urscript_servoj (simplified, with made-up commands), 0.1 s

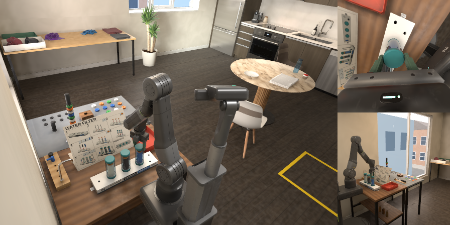R joints -13 24 115 0 40 75, 392 8 181, 0 0 -100, -88 -47 0, 57. Torso joints 479. Base. Camera -510 481 1141, 66 -50 -56, -55 -83 8
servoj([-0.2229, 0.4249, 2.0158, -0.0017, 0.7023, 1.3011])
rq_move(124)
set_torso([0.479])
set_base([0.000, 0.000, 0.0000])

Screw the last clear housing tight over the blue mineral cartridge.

servoj([-0.2219, 0.4269, 2.0139, -0.0008, 0.7028, 1.3342])
rq_move(89)
set_base([0.000, 0.000, -0.0001])
